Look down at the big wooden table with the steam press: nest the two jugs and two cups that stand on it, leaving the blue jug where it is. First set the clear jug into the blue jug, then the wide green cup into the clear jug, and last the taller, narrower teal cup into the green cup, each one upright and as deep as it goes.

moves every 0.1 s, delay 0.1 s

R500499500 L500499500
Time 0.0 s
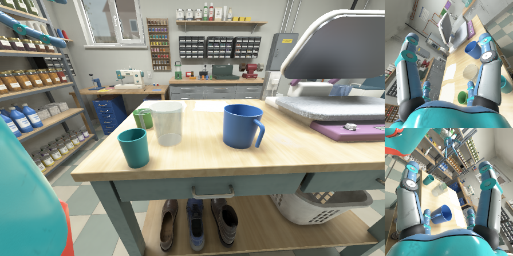C528 R563479271407507536535490593126t500427623i572500623m500572623r428500623e606516193 L439474314593507535534511407126t500573623i573500623m500427623r427500623e363493231

L503500504e498502505
L507501510500500501500e496505515
L513502519497499504500e492500530
L520505527494498509500e488487544
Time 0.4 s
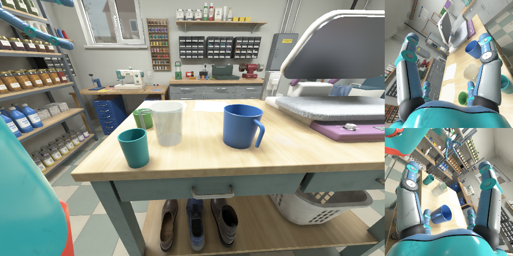C528 R563479271407507536535490593126t500427623i572500623m500572623r428500623e606516193 L441475317593509535534511407126t500573623i573500623m500427623r427500623e362494235

L525507531493497512500e487474551
L526509532492496514500e491467555
L525512530491496515500e497464555
L525515528491496515500e503466554
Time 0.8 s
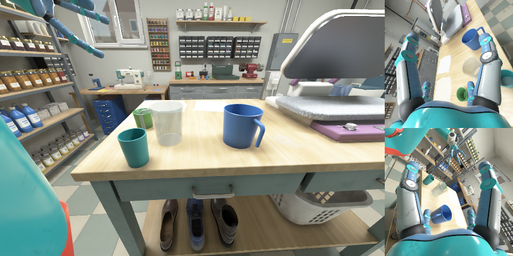C528 R563479271407507536535490593126t500427623i572500623m500572623r428500623e606516193 L452479331588530537536507407126t500573623i573500623m500427623r427500623e358484257

L525519525491495515500e510470554
L525522523491495515500e514480553
L523526520491496515500e519485551
L522529517491496515500e522488548
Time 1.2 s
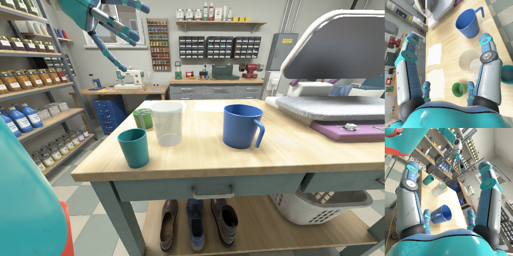C528 R563479271407507536535490593126t500427623i572500623m500572623r428500623e606516193 L463489342576554535541503409126t500573623i573500623m500427623r427500623e361472281

L521532512491495515500e524489544
L519534508492496515500e526484539
L516534504493497514500e525478532
L512532500494497511500
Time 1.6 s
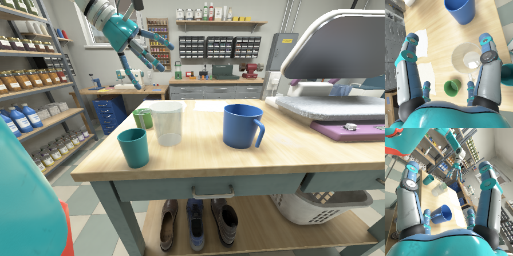C528 R563479271407507536535490593126t500427623i572500623m500572623r428500623e606516193 L472505347559574531546500411126t500573623i573500623m500427623r427500623e372465301

L509527498496498507500
L506523496497499503500
L504516496
L503509497
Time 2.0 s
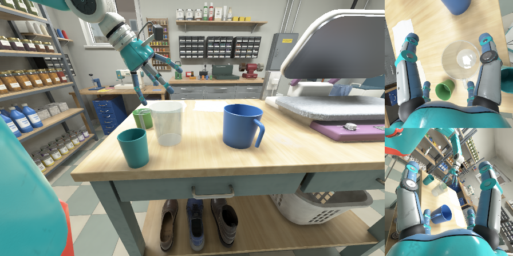C528 R563479271407507536535490593126t500427623i572500623m500572623r428500623e606516193 L476517347551581528548500412126t500573623i573500623m500427623r427500623e381456309

L501504498
hold
hold
hold
hold
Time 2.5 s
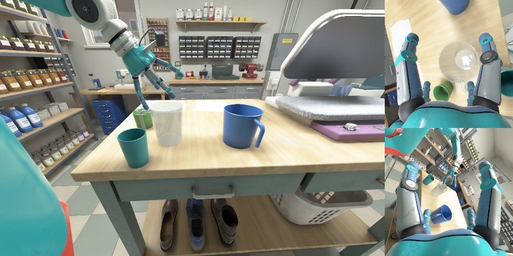C528 R563479271407507536535490593126t500427623i572500623m500572623r428500623e606516193 L477519346552581528548500412126t500573623i573500623m500427623r427500623e383454310

hold
L500497500
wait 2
Lr498500499
L499499499r486500492
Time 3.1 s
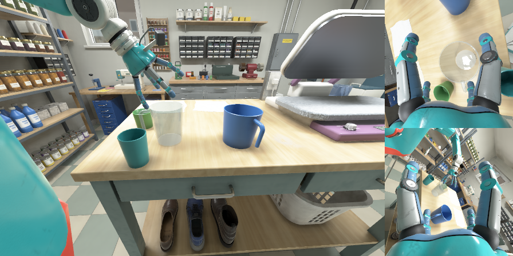C528 R563479271407507536535490593126t500427623i572500623m500572623r428500623e606516193 L477519346552581528548500412126t500573623i573500623m500427623r427500623e383454310

Lr483500490
Lr483500490
Lr484500488
hold
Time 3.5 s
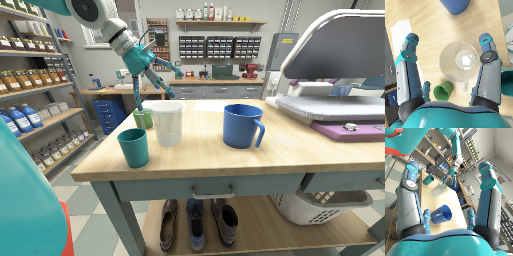C528 R563479271407507536535490593126t500427623i572500623m500572623r428500623e606516193 L477519346552581528548500412126t500573623i573500623m500427623r412500615e383454310

Lr495500495
Lr495500495
hold
hold
L501505498
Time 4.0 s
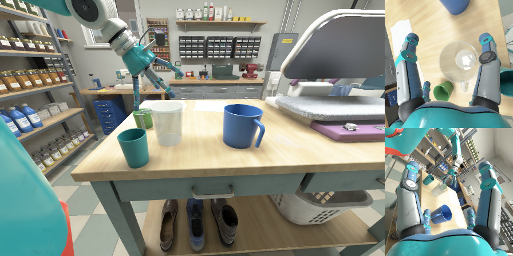C528 R563479271407507536535490593126t500427623i572500623m500572623r428500623e606516193 L476519346552581528548500412126t500573623i573500623m500427623r402500607e383454310

L501513497
L501519497500501501500
L500522498r499500499
L499519499500501500500
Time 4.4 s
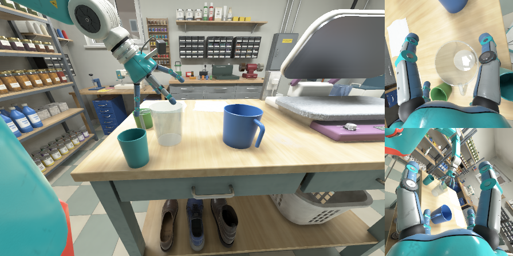C528 R563479271407507536535490593126t500427623i572500623m500572623r428500623e606516193 L477524345551581527547500412126t500573623i573500623m500427623r401500606e386452312

L499515499
L499510499
L500506499
hold
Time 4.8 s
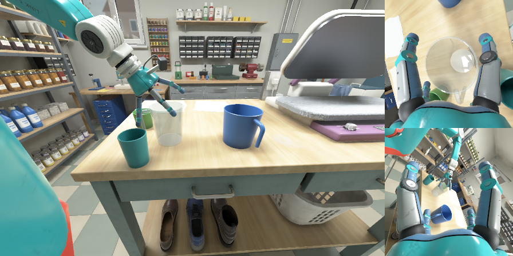C528 R563479271407507536535490593126t500427623i572500623m500572623r428500623e606516193 L477532345552581527546500411126t500573623i573500623m500427623r400500605e391448315

hold
hold
Lt500499499m500503500
Lt500497500m500518505
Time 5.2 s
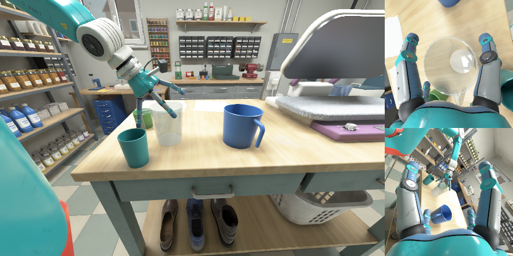C528 R563479271407507536535490593126t500427623i572500623m500572623r428500623e606516193 L477533345551581527547500411126t500573623i573500623m500427623r400500605e392448315

Lt500496500m500519505
L499499500t500494501m500518504
Lt500494501m500513501
Lt500493501m500509500
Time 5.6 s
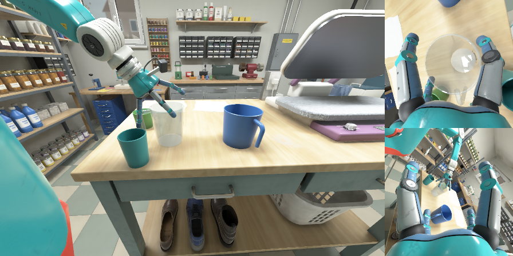C528 R563479271407507536535490593126t500427623i572500623m500572623r428500623e606516193 L477533345551581527546500411107t500567624i573500623m500446628r400500605e392448315

Lt500493500m500507499
Lt500492500m500509499
Lt500490500m500511500
Lt500486500
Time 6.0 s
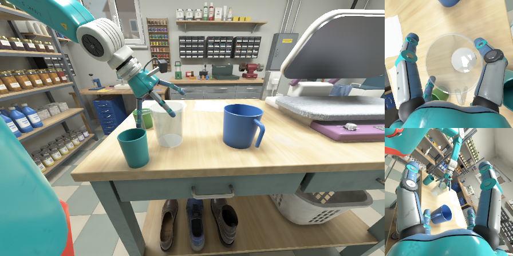C528 R563479271407507536535490593126t500427623i572500623m500572623r428500623e606516193 L477533345551581527547500411103t500564623i573500623m500447627r400500605e392448315

Lt500481501
Lt500477500
Lt500474500
hold
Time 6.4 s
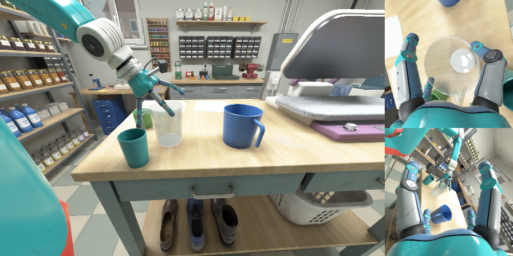C528 R563479271407507536535490593126t500427623i572500623m500572623r428500623e606516193 L477533345551581527547500411101t500555623i573500623m500441626r400500605e392448315

hold
hold
Le497505500
hold
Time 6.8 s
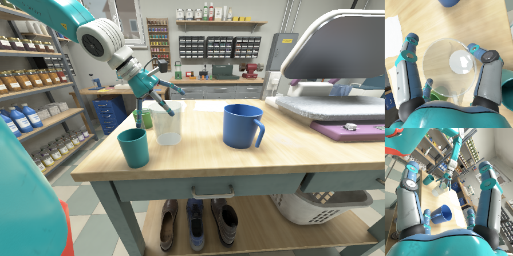C528 R563479271407507536535490593126t500427623i572500623m500572623r428500623e606516193 L477533345551581527547500411101t500551624i573500623m500437625r400500605e392448315

hold
hold
L500497500
L499491500
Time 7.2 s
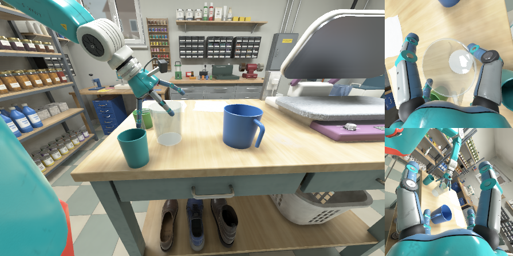C528 R563479271407507536535490593126t500427623i572500623m500572623r428500623e606516193 L477533345551581527547500411101t500551624i573500623m500437625r400500605e391449315

L499482500501500500500
L499468499501501500500
L500456499500503500500e477518487
L499450499500505500500e480520489
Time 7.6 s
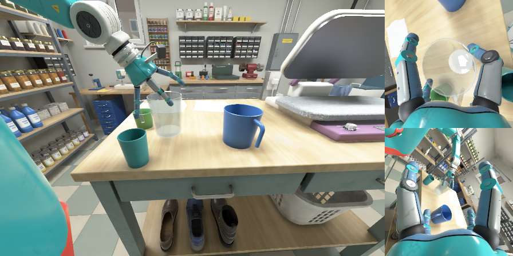C528 R563479271407507536535490593126t500427623i572500623m500572623r428500623e606516193 L477523346551581527546501411101t500551624i573500623m500437625r400500605e386451312

L499450499500507500500
L499455499500507500500
L499463499500505500500
L499474500501503500500
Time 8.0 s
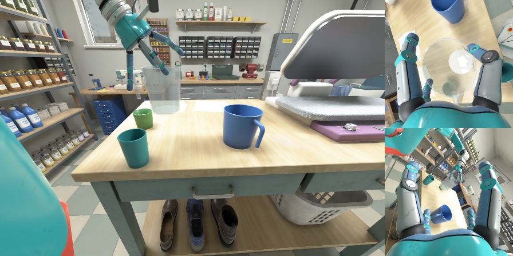C528 R563479271407507536535490593126t500427623i572500623m500572623r428500623e605516193 L477502345554581522537500407101t500551624i573500623m500437625r400500605e380458309

L500484500
L500491500
hold
L499499499
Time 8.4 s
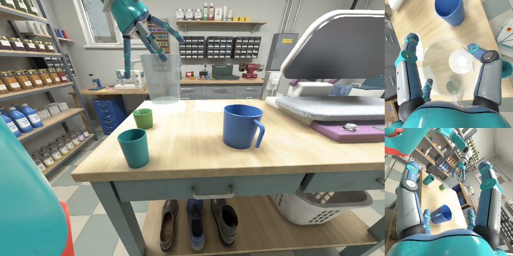C528 R563479271407507536535490593126t500427623i572500623m500572623r428500623e605516193 L477496345555581521535501406101t500551624i573500623m500437625r400500605e379459309

hold
hold
hold
hold
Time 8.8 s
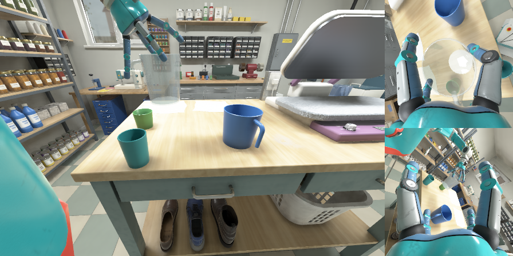C528 R563479271407507536535490593126t500427623i572500623m500572623r428500623e606516193 L476497345555581521535501406101t500551624i573500623m500437625r400500605e379459309

Le500504501
Le500511503
L500498500e501515505
Le501514505
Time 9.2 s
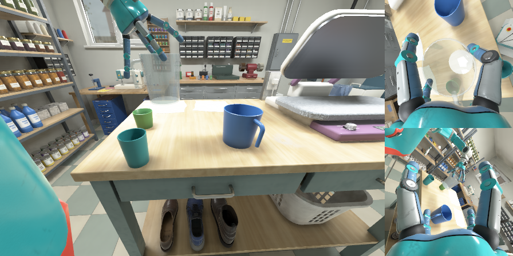C528 R563479271407507536535490593126t500427623i572500623m500572623r428500623e606516193 L476496345555581521535501406101t500551624i573500623m500437625r400500605e379461309

Le501517505
Le502521506
Le502523506
Le505523507
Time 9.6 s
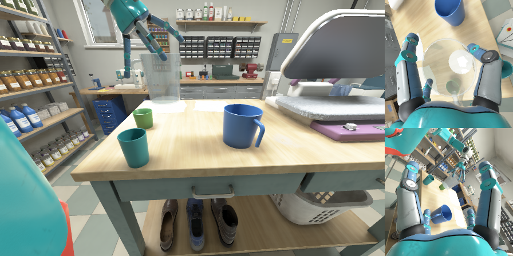C528 R563479271407507536535490593126t500427623i572500623m500572623r428500623e606516193 L476496345555581521536501407101t500551624i573500623m500437625r400500605e380469312

Re500500500 L500498499e507526508
Le509527508
Le511530508
L501498500e512528508
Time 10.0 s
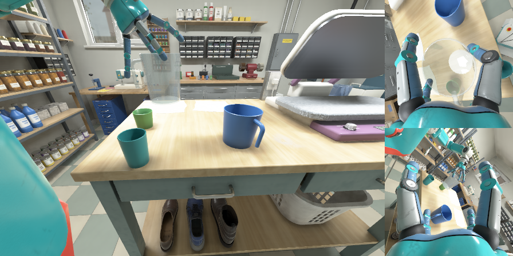C528 R563479271407507536535490593126t500427623i572500623m500572623r428500623e606516193 L476496345554581521535500407101t500551624i573500623m500437625r400500605e383480315

L507499500e510514508
L515499499
L528499498500502500500
L541499498500504500500e528487524
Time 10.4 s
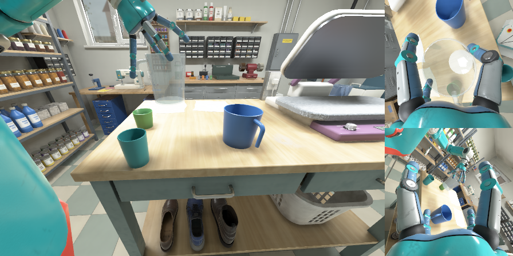C528 R563479271407507536535490593126t500427623i572500623m500572623r428500623e606516193 L482497345554581521535500406101t500551624i573500623m500437625r400500605e388486319

L548500499500505500500e542498529
L551500500500506499500
L552499499500506499500
L551498498500506500500
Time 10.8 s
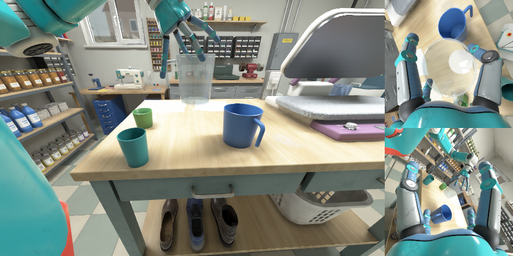C528 R563479271407507536535490593126t500427623i572500623m500572623r428500623e606516193 L503497345556581516528500404101t500551624i573500623m500437625r400500605e405483330

L549499497500506500500
L547499498500505499500
L542499499501504499500
L536499498501503499500
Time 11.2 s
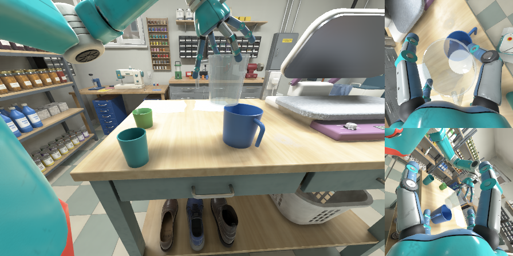C528 R563479271407507536535490593126t500427623i572500623m500572623r428500623e606516193 L525497344557582511519499402101t500551624i573500623m500437625r400500605e428487338

L529499498500502499500
L522498499
L514498499
L508498499
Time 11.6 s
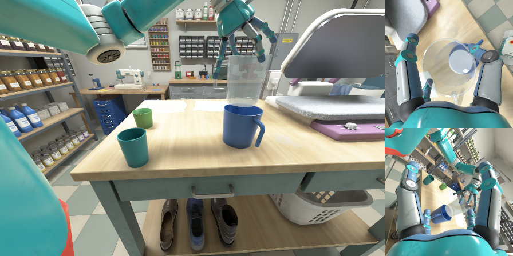C528 R563479271407507536535490593126t500427623i572500623m500572623r428500623e606516193 L537498344557581509517499401101t500551624i573500623m500437625r400500605e442487339

L503498499
hold
hold
hold
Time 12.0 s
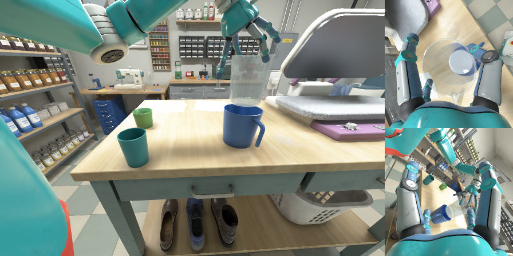C528 R563479271407507536535490593126t500427623i572500623m500572623r428500623e606516193 L539498344557581510517500401101t500551624i573500623m500437625r400500605e444487339

hold
hold
hold
L496502494
L494508490
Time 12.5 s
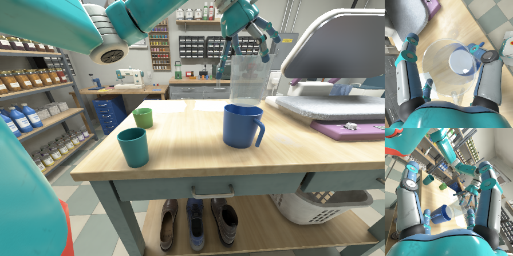C528 R563479271407507536535490593126t500427623i572500623m500572623r428500623e606516193 L539498344558581510517500401101t500551624i573500623m500437625r400500605e444487339

L496518492500500501500
L499529496
L500534498
L500534499
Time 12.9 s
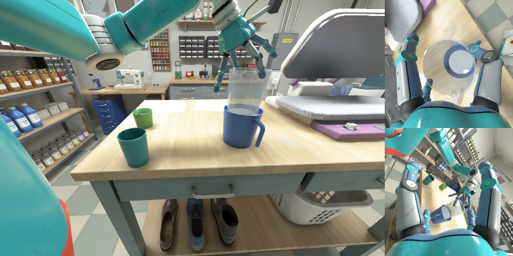C528 R563479271407507536535490593126t500427623i572500623m500572623r428500623e606516193 L538509341557582510517500401101t500551624i573500623m500437625r400500605e441491338

L499531499e495520493
L499528499
L499523499
R499499499 L499519499
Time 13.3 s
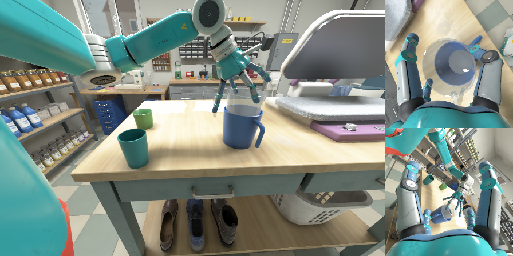C528 R563479271407507536535490593126t500427623i572500623m500572623r428500623e606516193 L538523341557582510517500401101t500551624i573500623m500437625r400500605e439500335

L500512500
L499508499
L499505499
L500504499
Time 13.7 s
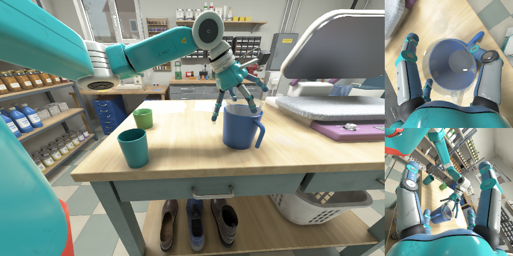C528 R563479271407507536535490593126t500427623i572500623m500572623r428500623e605516193 L538529341557582510517500401101t500551624i573500623m500437625r400500605e438503334

hold
L499499499
hold
hold
Lt500505500i499500499m500498501r502500501
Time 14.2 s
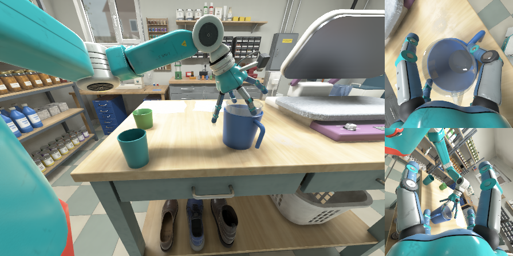C528 R563479271407507536535490593126t500427623i572500623m500572623r428500623e605516193 L538530341557582510517500401101t500551624i573500623m500437625r400500605e437504334

Lt500509500i491500502r504500504
Lt500518497i481500505m500500501r503500503
Lt500521494i481500504m500498500
Lt500515496i481500503m500495499
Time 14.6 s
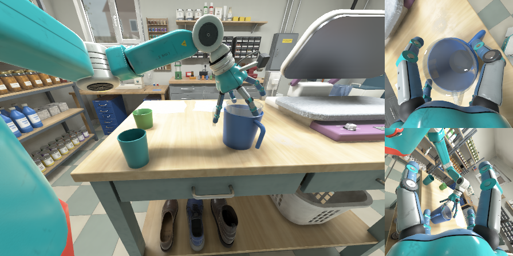C528 R563479271407507536535490593126t500427623i572500623m500572623r428500623e606516193 L538530341557582510517500401116t500564623i561500626m500435626r404500609e437504334

Lt500509497i481500501m500494498
Lt500506498i484500501m500492497r501500500
Lt500510495i485500500
Lt500512494i487500500r502500501
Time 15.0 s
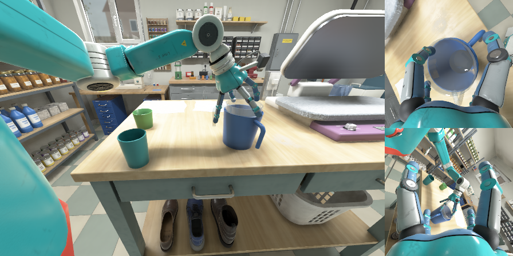C528 R563479271407507536535490593126t500427623i572500623m500572623r428500623e605516193 L538530341557582510517500401126t500578619i540500628m500427624r405500610e437504334

Lt500512494i487500500m500498499r502500502
Lt500508496i487500499m500499499
Li487500498
Lt500501499i486500498
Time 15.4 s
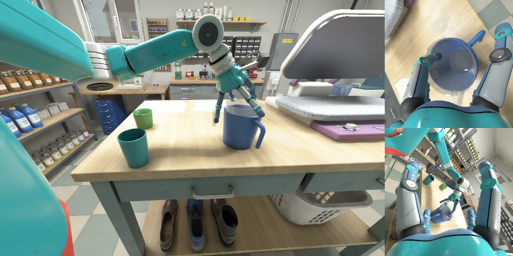C528 R563479271407507536535490593126t500427623i572500623m500572623r428500623e605516193 L538530341557582510517500401126t500592612i525500628m500425622r407500611e437504334

L499491499i487500497
L498482500i487500497
L493469502i491500497
L485461504
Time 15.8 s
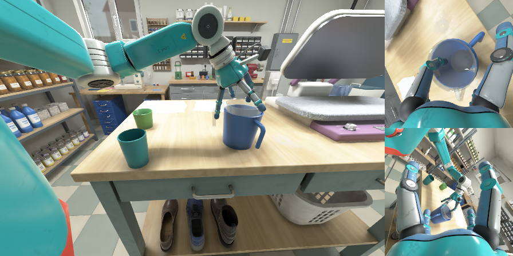C528 R563479271407507536535490593126t500427623i572500623m500572623r428500623e605516193 L537525341557582510517500401126t500592611i510500625m500425622r407500611e438502334

L471466507500500502500
L459476511501499504500
L452486513502499506500
L451493513502498507500e462487495
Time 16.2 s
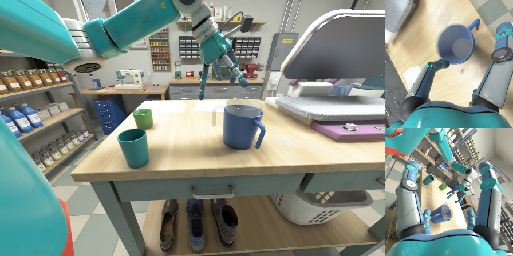C528 R563479271407507536535490593126t500427623i572500623m500572623r428500623e606516193 L523512346553584511518502402126t500592611i507500623m500424622r407500612e429493336

L450499513502498507500
L450501514502498507500
L450501514502498507500
L451502513502498507500
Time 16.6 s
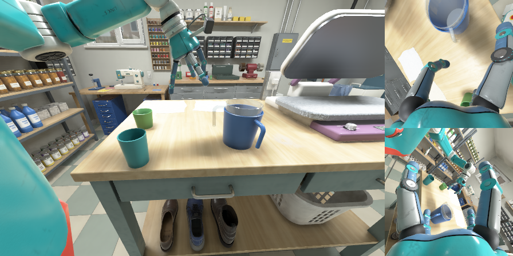C528 R563479271407507536535490593126t500427623i572500623m500572623r428500623e606516193 L500512352544588516521507402126t500592611i507500623m500424622r407500612e411486333

L451504513502498507500
L451505514502498507500
L451507514502498507500
L452510513502498507500e474473478
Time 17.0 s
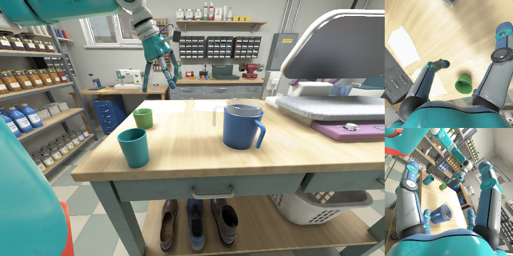C528 R563479271407507536535490593126t500427623i572500623m500572623r428500623e606516193 L478514358534592520522512403126t500592611i507500623m500424622r407500612e394476325

L454514512502498507500
L456518512502498507500e483484482
L459522512502497507500e486499486
L461526510502497506500
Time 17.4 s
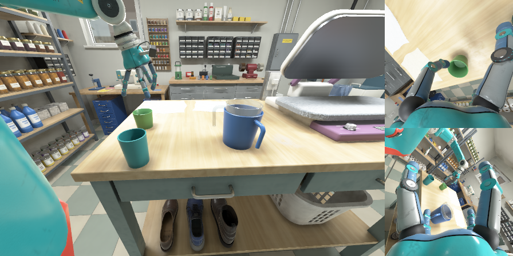C528 R563479271407507536535490593126t500427623i572500623m500572623r428500623e606516193 L458522364524594524524518405126t500592611i507500623m500424622r407500612e384465316

L467527508501498505500
L474525506501499504500
L482522505
L487518503
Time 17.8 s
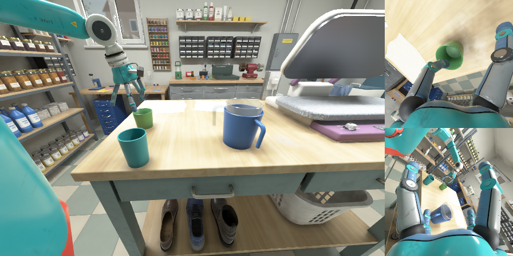C528 R563479271407507536535490593126t500427623i572500623m500572623r428500623e606516193 L445533368517595526525521405126t500592611i507500623m500424622r407500612e379470311

L491512502
L494506501
L498503500
hold
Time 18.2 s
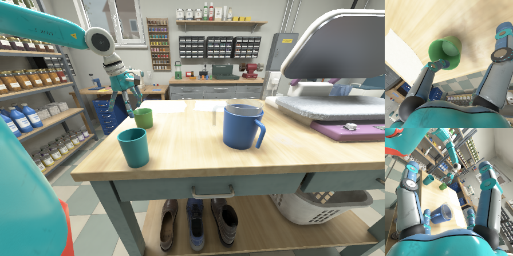C528 R563479271407507536535490593126t500427623i572500623m500572623r428500623e606516193 L442538369516595526525521405126t500592611i507500623m500424622r407500612e378473310

hold
hold
L499498499
Lt500487509m500504502
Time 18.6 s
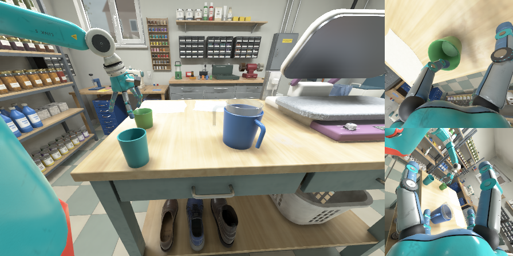C528 R563479271407507536535490593126t500427623i572500623m500572623r428500623e606516193 L442539369516595526525521405126t500592611i507500623m500424622r407500612e378473310

Lt500498502m500508503
Lt500503498m500518506
Lm500519505
Lm500519504
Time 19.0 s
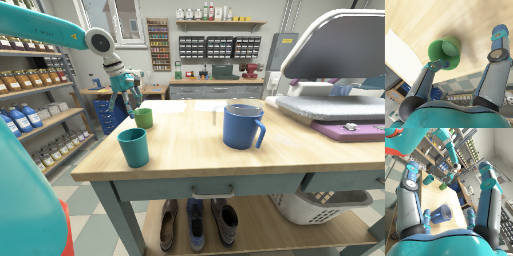C528 R563479271407507536535490593126t500427623i572500623m500572623r428500623e606516193 L442538369516595526525521405126t500590613i507500623m500436626r407500612e378473310

Lm500519502
Lm500519501
Lm500519500
Lm500517499
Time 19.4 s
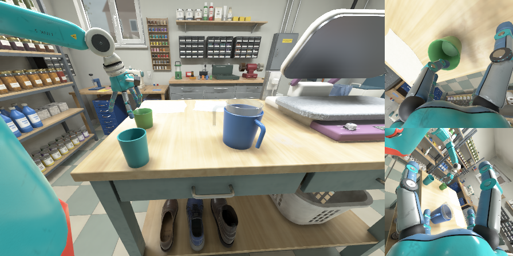C528 R563479271407507536535490593126t500427623i572500623m500572623r428500623e606516193 L442539369516595526525521405121t500592611i507500623m500458629r407500612e378473310

Lm500516499
Lm500515498
Lt500501500m500514498
Lt500501499m500514497
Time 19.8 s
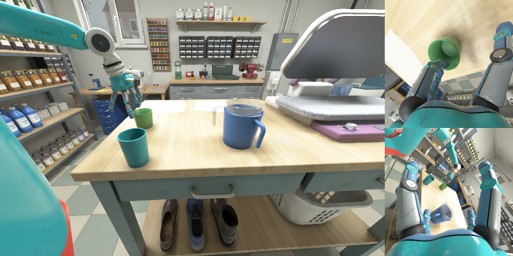C528 R563479271407507536535490593126t500427623i572500623m500572623r428500623e606516193 L442538369516595526525521405102t500592611i507500623m500477628r407500612e378473310

L500500499t500501499m500514496
L501504497
L501509496
L501515497t500501499
